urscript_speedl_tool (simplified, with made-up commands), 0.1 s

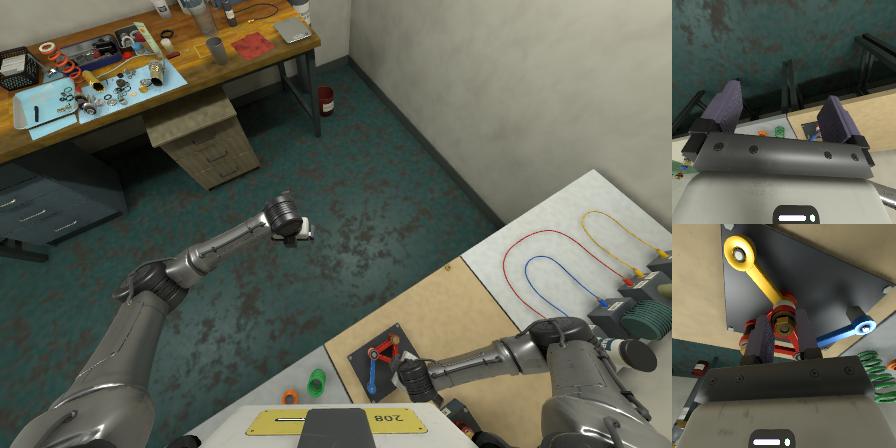R 208 850 -162, 0 100 0, -51 0 -86, 29. L -124 662 215, 0 100 0, 100 0 1, 94. Base. Camera 928, 0 93 37, 100 0 0

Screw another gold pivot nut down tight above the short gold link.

right: speedl(in_tool([0.000, 0.000, 0.000, 0.00, 0.00, 0.00]), a=5)
right: rq_move(214)
left: speedl(in_tool([0.000, 0.000, 0.000, 0.00, 0.00, 0.00]), a=5)
left: rq_move(0)
set_base([0.000, 0.000, 0.00])
